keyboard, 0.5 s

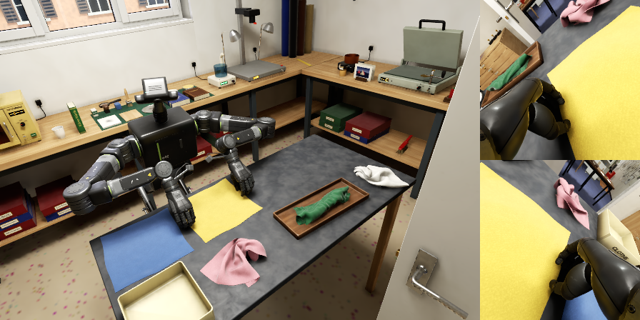R -272 808 839, 0 100 0, 59 0 -81, 31, tips 15 23 124, 21 70 125, 4 70 125, -12 70 122, -27 72 110. L -61 808 998, 0 100 0, -59 0 81, 31, tips 15 -24 124, 21 -70 125, 4 -70 125, -12 -70 121, -28 -72 109. Base. Camera 823, -4 54 84, 100 8 0

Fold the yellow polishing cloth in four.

R> x12 thumb 0 7 0 index 0 -6 0 middle 0 -9 0 ring 0 -9 0 little 0 -9 0 L> x11 thumb 0 -6 0 index 0 6 0 middle 0 8 0 ring 0 8 0 little 0 9 0
